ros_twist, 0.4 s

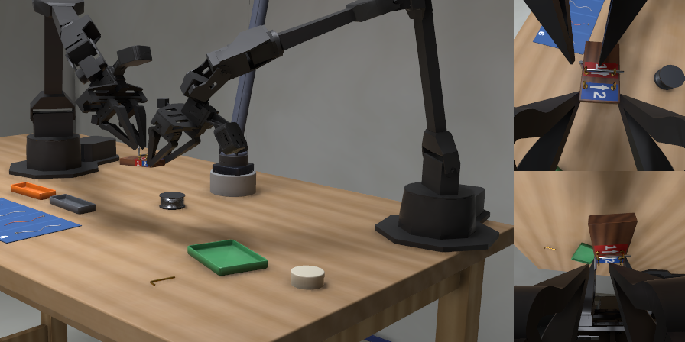R 336 10 159, 5 67 -74, -100 -2 -9, 21. L 323 48 128, 8 -54 -84, -100 -4 -6, 39. Camera 1360 837 391, -85 -49 -21, -50 87 2

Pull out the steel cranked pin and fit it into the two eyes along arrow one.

right_twist: {linear: {x: -0.001, y: -0.101, z: 0.111}, angular: {x: 0.02, y: 0.00, z: -0.01}}
right_gripper: {position: 0.058}
left_twist: {linear: {x: -0.003, y: 0.007, z: -0.005}, angular: {x: 0.00, y: 0.00, z: -0.05}}
left_gripper: {position: 0.035}
